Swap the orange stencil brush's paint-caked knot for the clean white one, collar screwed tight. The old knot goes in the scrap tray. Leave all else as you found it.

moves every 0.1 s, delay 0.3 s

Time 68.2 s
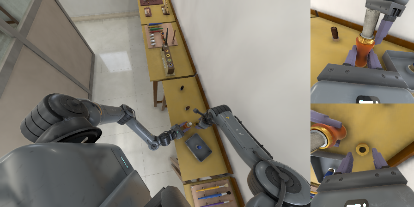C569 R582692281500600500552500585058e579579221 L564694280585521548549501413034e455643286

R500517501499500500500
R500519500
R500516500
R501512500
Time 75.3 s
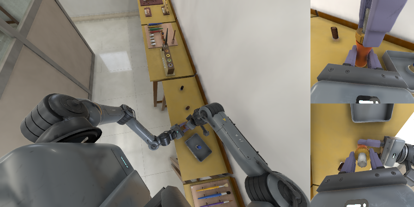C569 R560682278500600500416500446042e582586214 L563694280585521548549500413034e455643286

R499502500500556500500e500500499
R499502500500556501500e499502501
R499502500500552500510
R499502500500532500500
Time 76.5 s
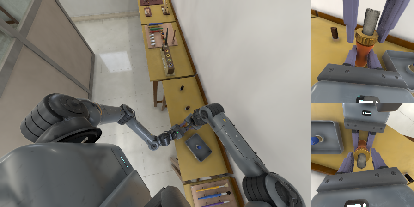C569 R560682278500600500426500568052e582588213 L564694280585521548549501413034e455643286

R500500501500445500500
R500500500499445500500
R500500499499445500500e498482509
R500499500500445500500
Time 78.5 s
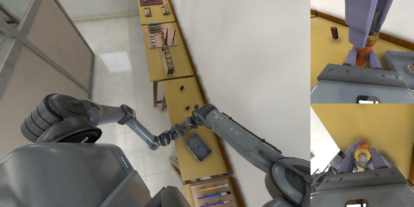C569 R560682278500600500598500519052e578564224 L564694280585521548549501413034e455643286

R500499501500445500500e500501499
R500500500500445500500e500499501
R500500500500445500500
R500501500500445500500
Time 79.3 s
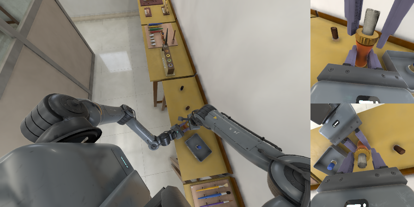C569 R560682278500600501474499597052e575559227 L564695280585521548549501413034e455643286

hold
R500500499499501500487
hold
R500500500500500500500
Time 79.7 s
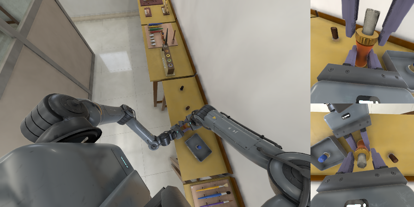C569 R560682278500600501465499594052e575558227 L564695280585521548549501413034e455643286

hold
hold
hold
R500500500500504500490
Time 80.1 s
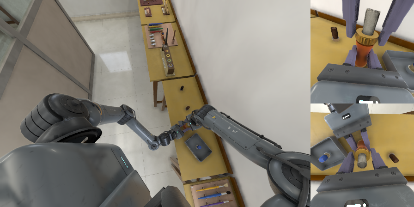C569 R560682278500600500465500594043e575558228 L563695280585521548549501413034e455643286

R500500500500523500490
R500500501500543500490
R500500500500552500500
R500500500500554500500
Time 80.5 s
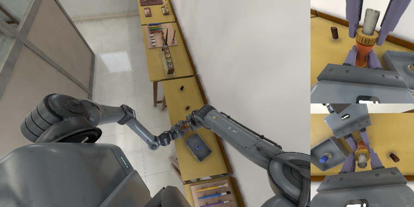C569 R560682278500600500479500598043e576560227 L564695280585521548549501413034e455643286

R500500500500554500500
R500500500500555500500
R500500500500555500500
R500500500500554500500
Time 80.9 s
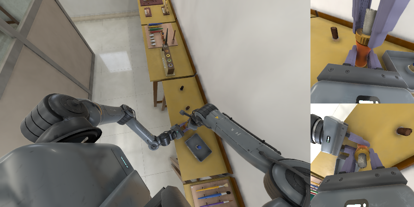C569 R560682278500600500556500583043e579567223 L563694280585521548549500413034e455643286

R500500500500554500500
R500500500500554500500
R500500499500554500500
R500500499500554500500
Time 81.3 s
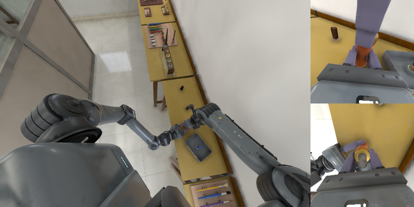C569 R560682278500600500599500514043e582575219 L563694280585521548549501413034e455643286

R499500500499554500500
R499500500499554501500
R499500500500555501500
R499500499500555500500e500506498
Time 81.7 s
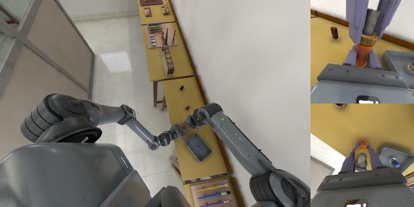C569 R560682278500600500578500437043e582583216 L563695280585521548549500413034e455643286

R499500500499554500500e499501501
R499500500499554501500e499500502
R499500500500554501500e500501500
R499500500500554500500e500499500
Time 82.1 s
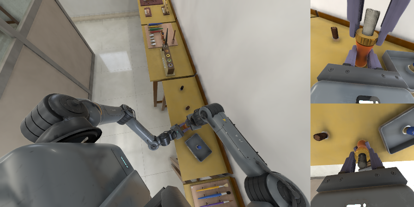C569 R560682278500600500506500400043e582586214 L563694280585521548549500413034e455643286

R499500500500554501500e500500501
R499500501500554501500e500499501
R499500501500555501500e499502501
R499500501500555500500e499501500
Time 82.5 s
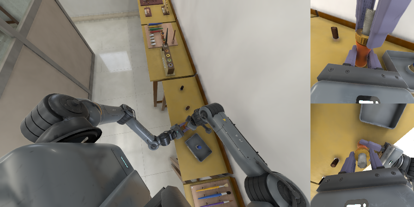C569 R560682278500600500431500427043e583586214 L563694280585521548549500413034e455643286

R499500500500554500500e500499500
R499500500500554501500e500500500
R500500501500555501500e500499500
R500500501500551500510e499501501
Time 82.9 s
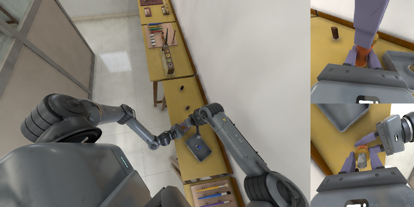C569 R560682278501600500400501501043e582586214 L563694280585521548549500413034e455643286

R500500501500531500500
R500500500500511500500
hold
R500500500500496500500
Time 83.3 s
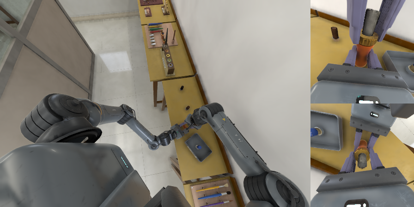C569 R560682278500600500423500564045e582587214 L564694280585521548549500413034e455643286

R500500500500477501500
R500500500500456500500
R500500500500446500500e501484505
R500500500500445500500
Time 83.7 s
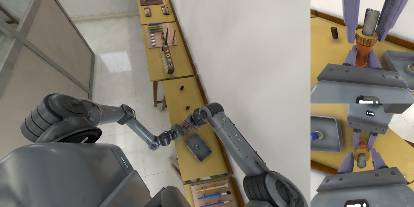C569 R560682278500600500415500553053e582586214 L564694280585521548549501413034e455643286

R501500500500445500500
R500500500500445500500e499483506
R500500500500445500500
R500500500500445500500
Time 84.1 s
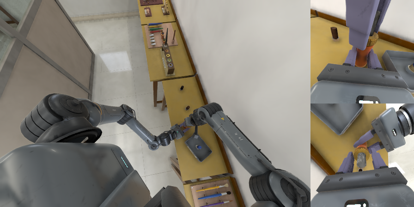C569 R560682278500600500403500474053e582580217 L564694280585521548549501413034e455643286

R500500500500445500500e496481508
R500499500500446500500
R500499500500445500500
R500500500500445500500
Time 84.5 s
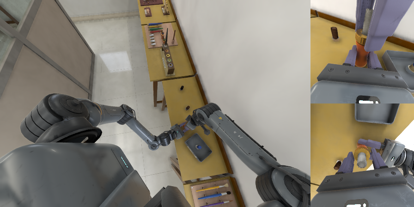C569 R560682278500600500454500411053e581572220 L564694280585521548549501413034e455643286

R500500500500445500500
R500500500500446500500e496492504
R500500500500445500500e499498502
R500500500500445500500e500501499
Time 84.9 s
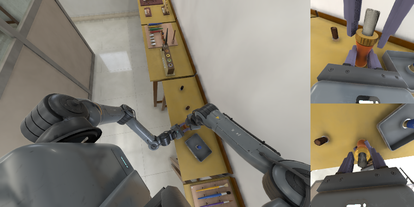C569 R560682278500600500535500406053e579565224 L564694280585521548549501413034e455643286

R500500500500445500500e501501499 Le500500499
R500500500500445500500e500500501
R500500500500445500500e499499500
R500499500500445500500e500499500
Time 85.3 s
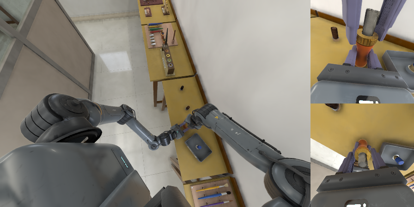C569 R560682278500600500593500463053e578565224 L563694280585521548549501413034e455643286

R500500500500445500500e500500500
R500501500500445500500e499499501
R500500500500445500500e499498501
R501499500500445500500e501500500
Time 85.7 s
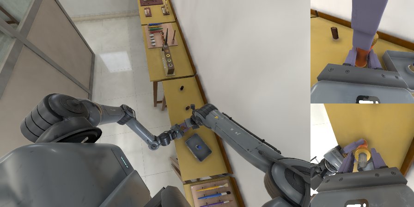C569 R560682278500600500590500544053e578564224 L564694280585521548549501413034e455643286

R501500500500445500500
R500500500500445500500
R499500501500445500500
R500500500500449500500
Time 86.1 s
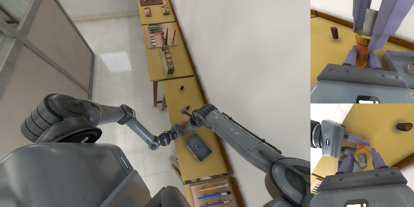C569 R560682278500600500528500596053e577563225 L564694280585521548549501413034e455643286

R500500500500468500500
hold
R500500500
hold
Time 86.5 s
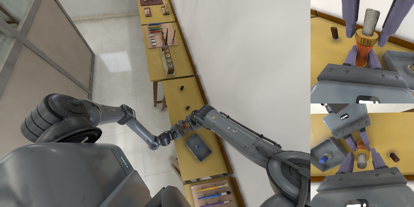C569 R560682278500600500460500592053e573557228 L564694280585521548549501413034e455643286

R500500500500500500487
hold
hold
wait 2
R500500500
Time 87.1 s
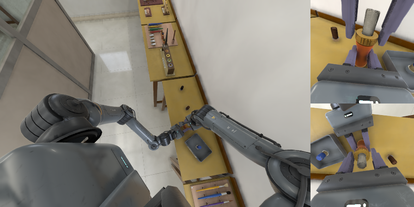C569 R560682278500600500459500591047e573557229 L564694280585521548549501413034e455643286

R500500500500504500490
R500500500500522500490
R500500500500541500490
R500500500500550500500
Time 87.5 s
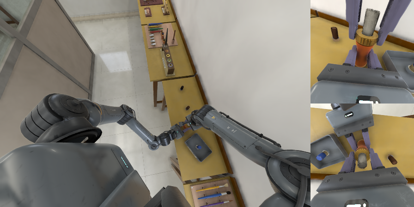C569 R560682278500600500461500592043e573557228 L563694280585521548549500413034e455643286

R500500500500552500500
R500500500500552500500
R500500500500551500500
R500500500500551500500
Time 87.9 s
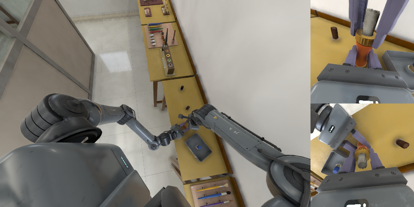C569 R560682278500600500529500596043e578564225 L563694280585521548549500413034e455643286

R500500500500552500500
R500500500500552500500
R500500500500552500500
R500500500500552500500
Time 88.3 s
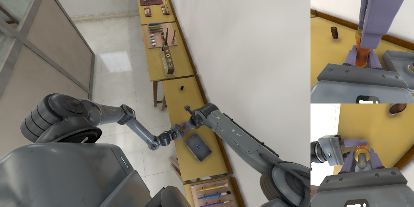C569 R560682278500600500588500547043e581571221 L563694280585521548549500413034e455643286

R500500500500552500500
R500500500500551500500
R499500500500551500500
R499500500500552500500
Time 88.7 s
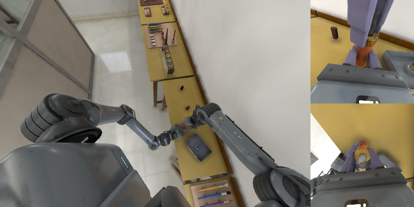C569 R560682278500600500596500470043e582578217 L563694280585521548549500413034e455643286

R499500500500552501500
R499500500500551501500
R499500500500551501500e500503500
R499500500500552500500e500497502
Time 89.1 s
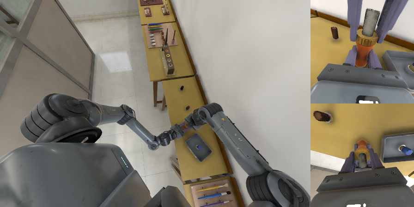C569 R560683278500600500547500412043e582585214 L563694280585521548549500413034e455643286

R499500500500552500500e500498501
R499500500500551501500e500500500
R499500500500551501500e500500500
R499500500500552501500e499503501
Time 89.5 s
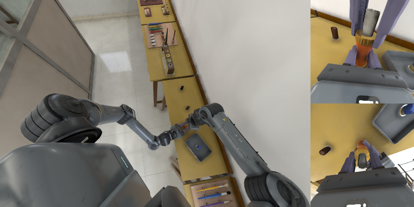C569 R560682278501600500471501404043e582586214 L563694280585521548549500413034e455643286

R499500500500552501500e500501500
R499500500500552501500e500498501
R499500501500552501500e499500502
R499500501500552500500e500501499
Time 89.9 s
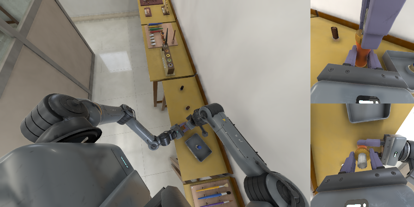C569 R560682278500600500412500453043e582586214 L563694280585521548549500413034e455643286

R500500501500548500510e500501499
R500500500500530501500
hold
hold
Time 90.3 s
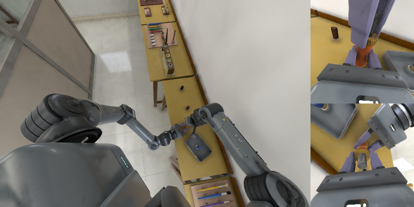C569 R560682278500600500404500527043e582586214 L563694280585521548549500413034e455643286

R499500500500500500500
R500500500
R500500500500496500500
R501500500500478500500
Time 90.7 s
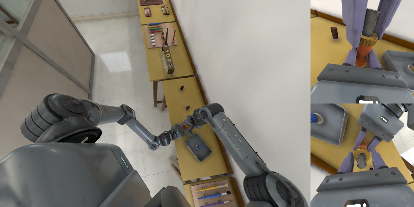C569 R560682278500600500407500536053e582587214 L564694280585521548549501413034e455643286

R500500500500459500500
R500500500500450500500e501484505
R500500500500448500500
R501499501500448500500
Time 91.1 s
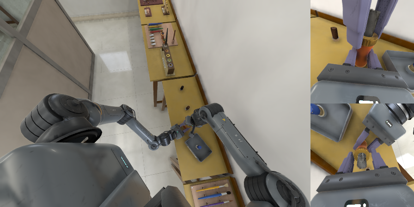C569 R560682278500600500400500504053e582585215 L564694280585521548549501413034e455643286

R500500500500449500500
R500500500500449500500e498483507
R500500500500448500500
R500499500500448500500
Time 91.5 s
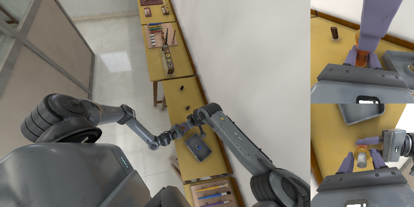C569 R560682278500600500426500433053e582578217 L564694280585521548549501413034e455643286

R500500500500448500500e496484507
R500500500500448500500
R500500500500449500500
R500500500500449500500e493483510
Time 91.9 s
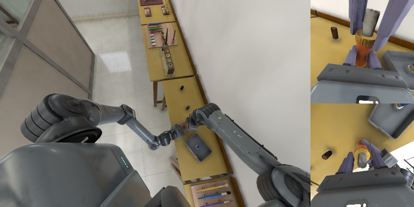C569 R560682278500600500496500400053e581571221 L564694280585521548549501413034e455643286

R500499500500449500500e495488507
R500499500500448500500e499497502
R500500499500448500500e500500499
R500501499500448500500e500500500 Le500499499
